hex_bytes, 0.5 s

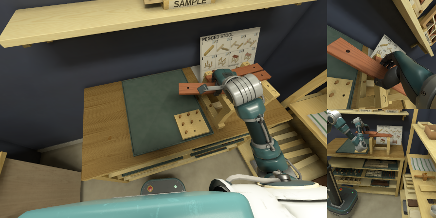R 225 449 379, 11 96 24, 3 -25 97, 46, tips 16 16 124, 21 77 125, 4 78 125, -13 78 121, -27 74 109. Base. Head -4 59. Camera 1584, 0 86 51, 100 0 0

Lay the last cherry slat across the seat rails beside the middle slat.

8037FF801800800800AC27F27FF8018008008008008008008008008008008008007EF754661800800
